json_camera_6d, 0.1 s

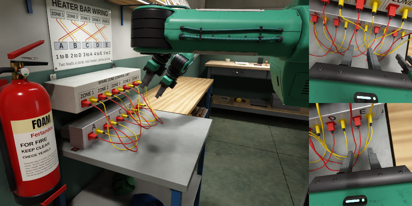R 25 -44 1104, -49 75 44, 38 -27 88, 36. L -44 -84 912, -49 75 44, 39 -27 88, 33. Base. Camera 424, 3 -95 -30
{"right": {"position": [0.025, -0.044, 1.104], "rotation": [-0.784, -0.600, 0.157, 0.382, -0.268, 0.884], "gripper": 0.036}, "left": {"position": [-0.044, -0.084, 0.912], "rotation": [-0.783, -0.600, 0.161, 0.388, -0.270, 0.881], "gripper": 0.033}, "base": [0.000, 0.000, 0.000]}

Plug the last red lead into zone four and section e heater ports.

{"right": {"position": [0.053, -0.069, 1.084], "rotation": [-0.785, -0.599, 0.158, 0.382, -0.267, 0.885], "gripper": 0.059}, "left": {"position": [-0.031, -0.070, 0.863], "rotation": [-0.791, -0.591, 0.157, 0.380, -0.274, 0.883], "gripper": 0.058}, "base": [0.000, 0.000, 0.000]}
